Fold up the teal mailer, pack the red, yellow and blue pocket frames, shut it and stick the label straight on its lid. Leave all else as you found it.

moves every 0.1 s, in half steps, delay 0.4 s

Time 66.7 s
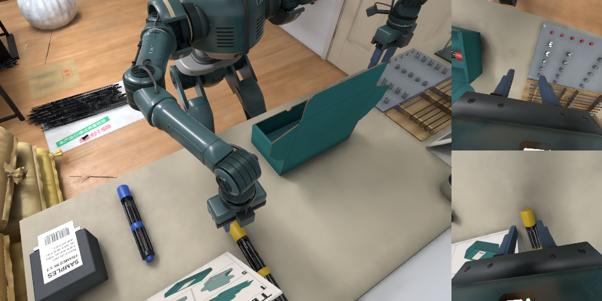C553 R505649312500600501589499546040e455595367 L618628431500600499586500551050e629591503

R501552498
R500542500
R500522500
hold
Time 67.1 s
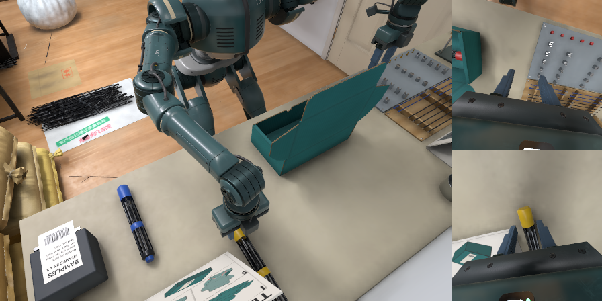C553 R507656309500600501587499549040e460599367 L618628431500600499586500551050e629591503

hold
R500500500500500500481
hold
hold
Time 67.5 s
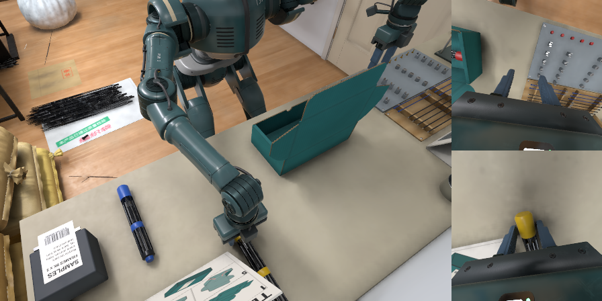C553 R508665309500600501587499549040e460604367 L618628431500600499586500550050e629591503

hold
R500494500
R500466500
R497434505e485458503
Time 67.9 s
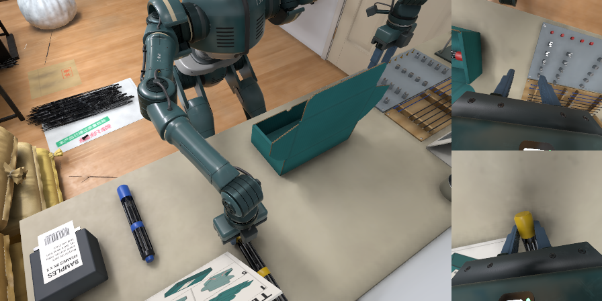C553 R508665309500600501587499549030e460604367 L618628431500600499586500551050e629591503

R487418527498500499500
R471424551
R460440571
R455454585
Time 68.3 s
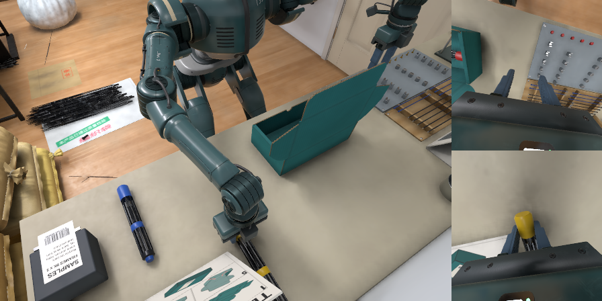C553 R507660309500600501587499549029e460602367 L618628431500600499586500551050e629591503

R452462590
R452464590
R456466595502502501500
R469468595502508501500
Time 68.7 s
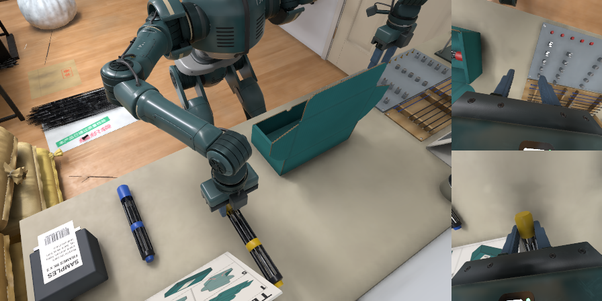C553 R500645322500600500587500549029e444592368 L618628431500600499586500550050e629591503

R494476596503518499500
R520484594501528498500e488486509
R543492582500534500500e513482498
R556498571500536500500e534480489
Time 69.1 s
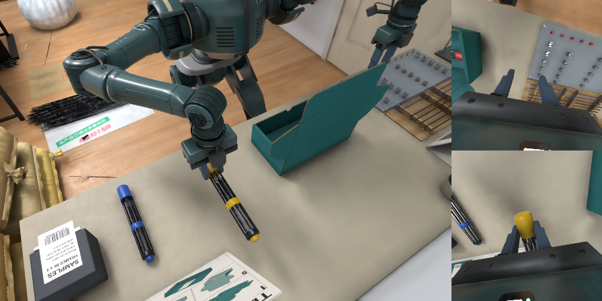C553 R490637342500600500588500548029e424590373 L618628431500600499586500551050e629591503

R561502562502538501500
R566502558501538498500
R570500551501536498500
R573500546500536500500
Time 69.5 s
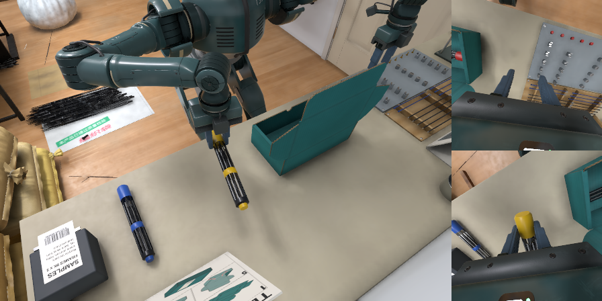C553 R495635361500600500596500528029e421587376 L618628431500600499586500551050e629591503

R575500542498538499500
R578498542498538499500e578476496
R579498540500538500500e580474501
R577498539500538500500
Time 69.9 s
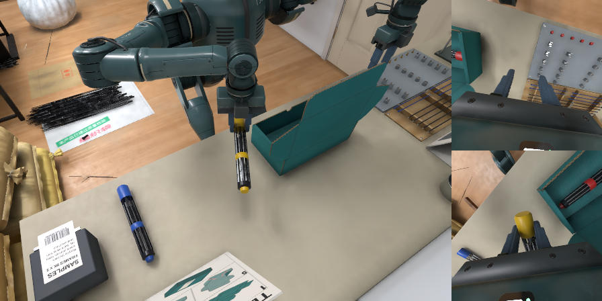C553 R510635373499600501600501499029e433583372 L618628431500600499586500551050e629591503

R577498539498538499500
R577498539498536499500
R578500537498536499500
R580500538498538499500
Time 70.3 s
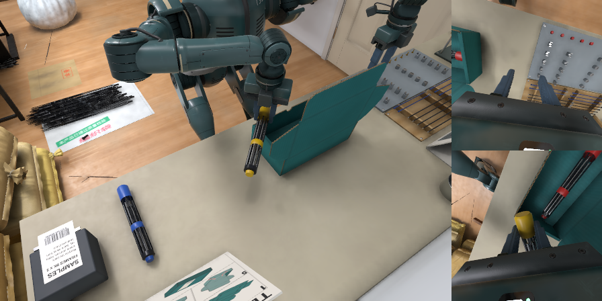C553 R527635382499600501596501470029e450579371 L618628431500600499586500551050e629591503

R577500539500538500500e578486528
R577498539501536498500
R577498539498536499500
R574504540498536499500
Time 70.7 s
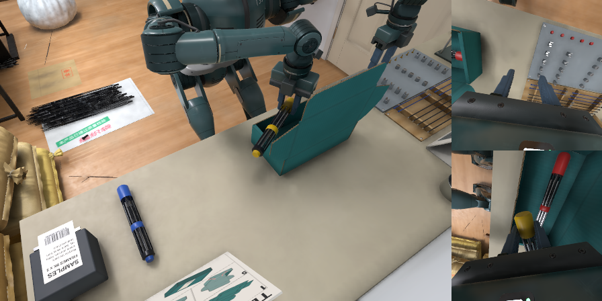C553 R544635391499600500583501445029e469576374 L618628431500600499586500550050e629591503

R566518533498532499500
R552530525500526500500
R529522514500514500500
hold
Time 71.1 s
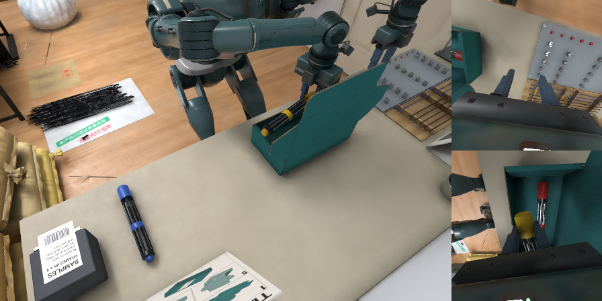C553 R559635399499600501567501425029e486574381 L618628431500600499586500551050e629591503

hold
hold
hold
hold
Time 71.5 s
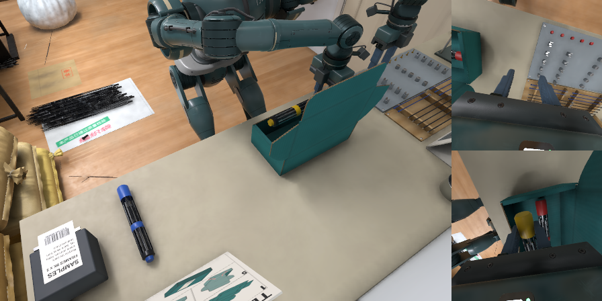C553 R570640405500600501551501414029e497577387 L618628431500600499586500550050e629591503

R500524500
R500548500
R500558500
R498558499
R500566500497500501500
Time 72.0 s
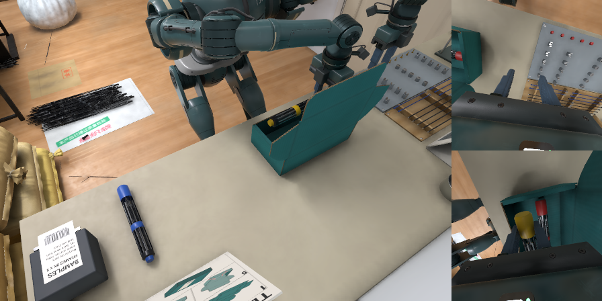C553 R570640405500600501551500414029e497577387 L618628431500600499586500550050e629591503

R501572498496500500500
R505554491495500497500
R509528480491500495500
R515508469490500494500e506494506
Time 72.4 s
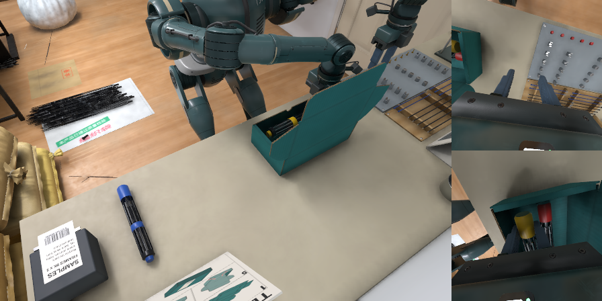C553 R570653405500600500551500414029e499583385 L618628431500600499586500551050e629591503

R520502465488500493500
R519500467489500496500
R516500475490500497500
R509500484
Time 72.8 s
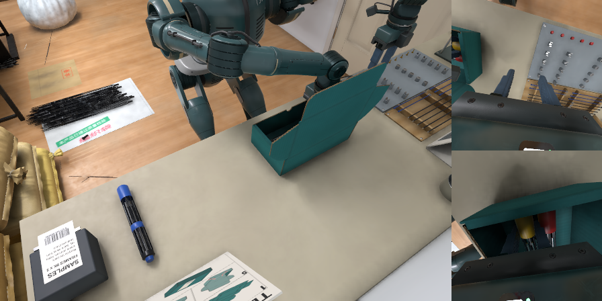C553 R572664402503600496551495414029e500588385 L618628431500600499586500551050e629591503

R501500494498500499500
hold
hold
R500500500500500500510
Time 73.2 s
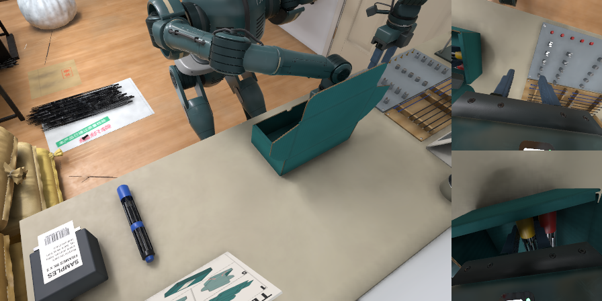C553 R576664396507599489551487415029e502587386 L618628431500600499586500550050e629591503

R500500500500500500508
hold
hold
R500494500
R498460503
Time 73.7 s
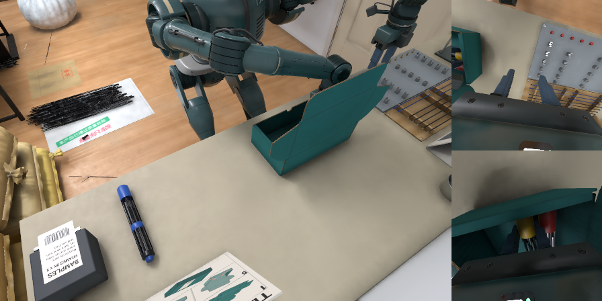C553 R576664395507599488551487415032e501587386 L618628431500600499586500551050e629591503

R495424509
R495414509
R495420502502502501500
R477422492502508501500
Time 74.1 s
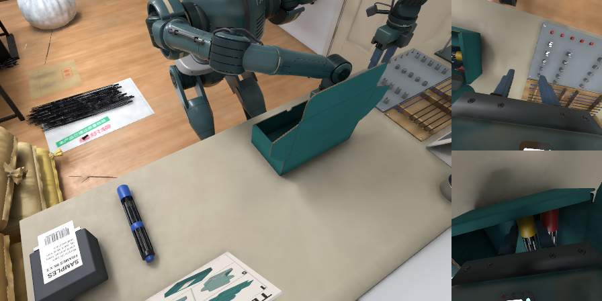C553 R576662396507599488551487415037e501587386 L618628431500600499586500551050e629591503

R453426482503514499500
R427452475503522499500
R408480468503528499500
R401496465503530499500e408478468
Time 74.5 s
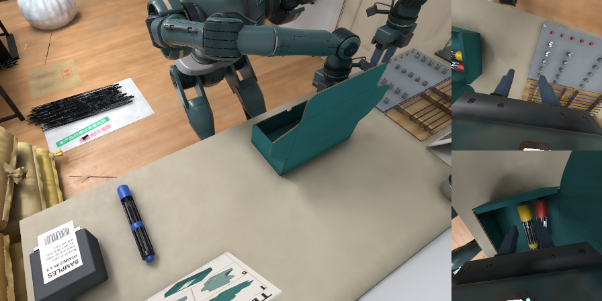C553 R574644396507599489550487414037e498578387 L618628431500600499586500551050e629591504

R399500464504530500500e406482475
R399500464504532500500
R399502464503532502500
R399502464503530502500
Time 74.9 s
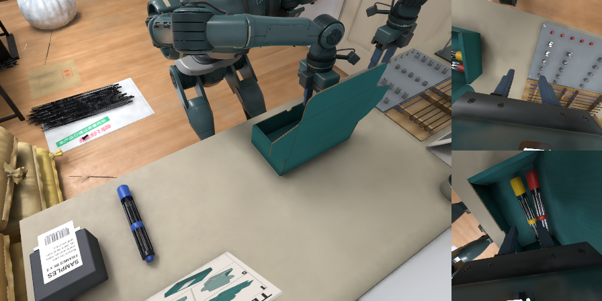C553 R557635390506599489534488407037e483571381 L618628431500600499586500550050e629591504

R399502464503530499500
R399500464503532499500
R397500463503532502500e401508508
R402500458503530502500e407512514
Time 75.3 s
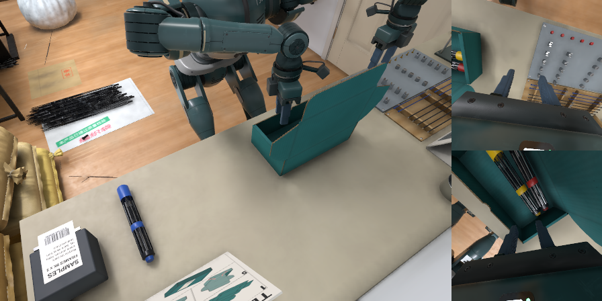C553 R535635382503599490510490401037e462568376 L618628431500600499586500550050e629591504

R405500453503530499500e408522517
R408500448503530499500e416528519
R409502442504530500500e426528520
R412500436503530502500
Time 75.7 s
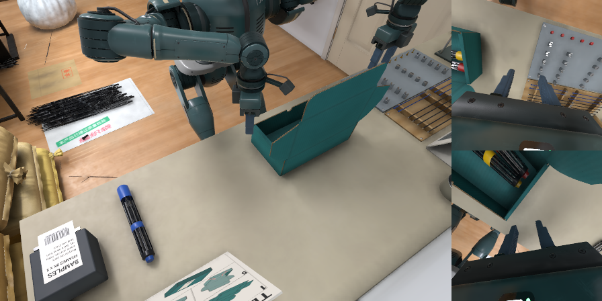C553 R512635373502600492486492401037e439570376 L618628431500600499586500550050e629591504

R417500435502530501500
R418500433502532501500
R416500434503530499500
R416500434503530499500
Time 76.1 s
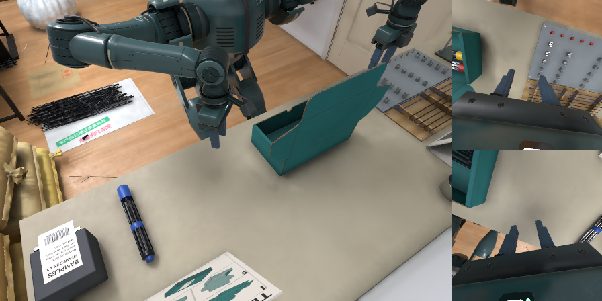C553 R492635361501600495464495407037e419576380 L618628431500600499586500551050e629591504

R417502435502530501503e476514514
R418502433502530501500e481510513
R417500432502530501500e490510506
R417500435503530499500e495508502
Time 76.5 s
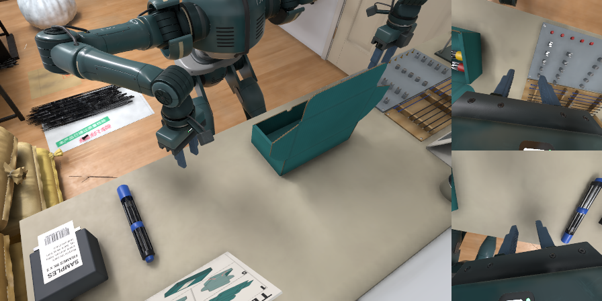C553 R473635346501600497443497418037e408583384 L618628431500600499586500550050e629591504

R419506436503530499500e502504497
R425526442502528501500e504514493
R440546452502522501500e502526492
R466558471500512500500e502520492
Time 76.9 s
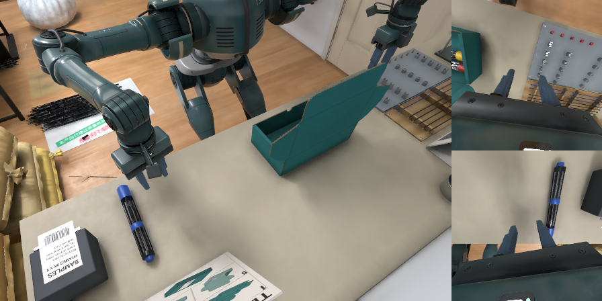C553 R455635331500600499425499433040e404586387 L618628431500600499586500550050e629591504

R488560489e499514497
R501538498e498512499
hold
hold
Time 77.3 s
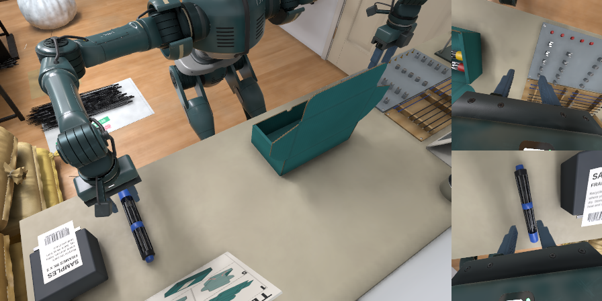C553 R440642319501600501414501449040e404589385 L618628431500600499586500550050e629591503

hold
R502522501
R503546502
R504554505
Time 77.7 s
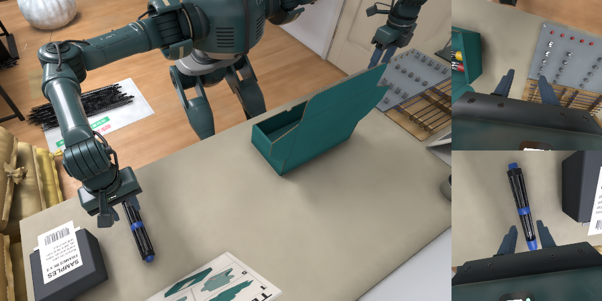C553 R440649319500600501414501449040e404592385 L618628431500600499586500550050e629591503

R505550503500498500500
R503546502
R500538500
R500522500
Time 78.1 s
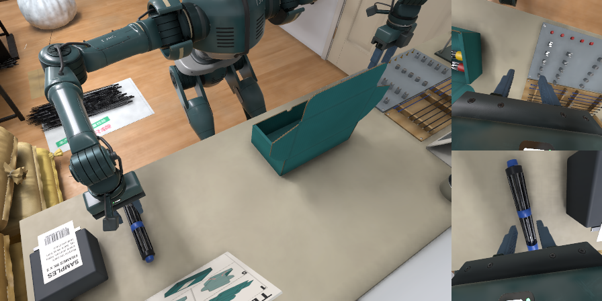C553 R441655319500600500414501449040e404593385 L618628431500600499586500550050e629591503

hold
hold
R500500500500500500481
hold
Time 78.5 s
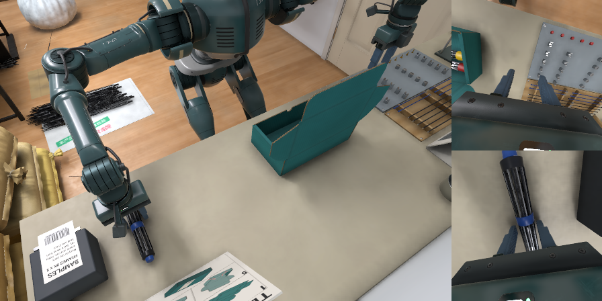C553 R441664319500600501414501448040e405595384 L618628431500600499586500550050e629591503

hold
hold
R500494500
R500466500
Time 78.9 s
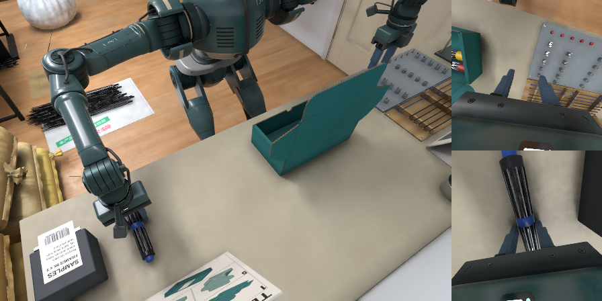C553 R441665319500600501414501448032e405596384 L618628431500600499586500550050e629591503

R502432501
R503406502
R506400506500498500500
R525406521500490500500
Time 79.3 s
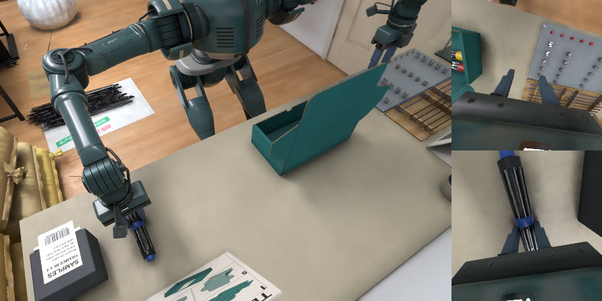C553 R441664319500600501414501448029e405596384 L618628431500600499586500551050e629591503

R547422538500480500500
R567454552500472500500
R580482561502466501500
R584496566502464501500
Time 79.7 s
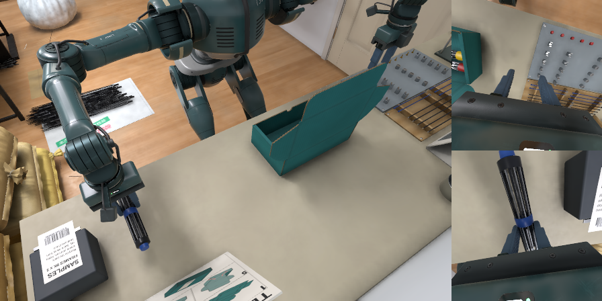C553 R442644320501600500415501447029e404592385 L618628431500600499586500551050e629591503

R586498567500464500500
R584500566501464498500
R584500566501464498500e527480485
R584500566501466498500
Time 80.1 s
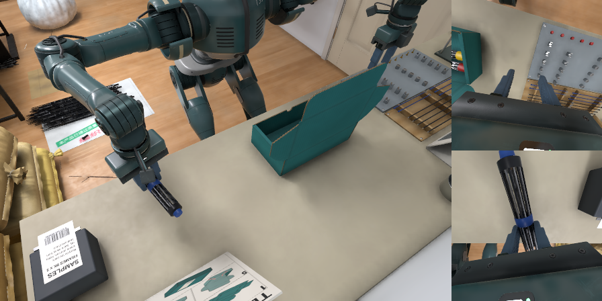C553 R458635333499600500430500429029e404589386 L618628431500600499586500551050e629591503

R586498567500464500500
R586500567500464500500
R586500567501464498500
R587500565501466498500e563472478
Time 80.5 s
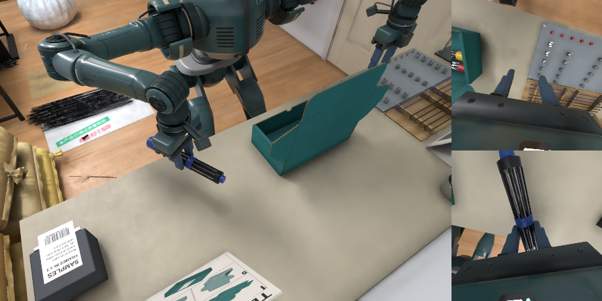C553 R476635348500600500452500412029e408586383 L618628431500600499586500550050e629591503

R589498562500466500500
R589498557500464500500
R594500553501464498500
R596498550501464498500
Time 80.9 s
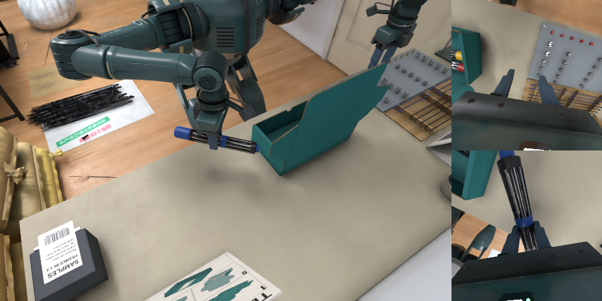C553 R495635363500600500477500403029e419582378 L618628431500600499586500551050e629591503

R597498548500464500500e598482493
R597500548500464500500e601484500
R595500547501466498500e598494505
R596498545501466498500e598502509
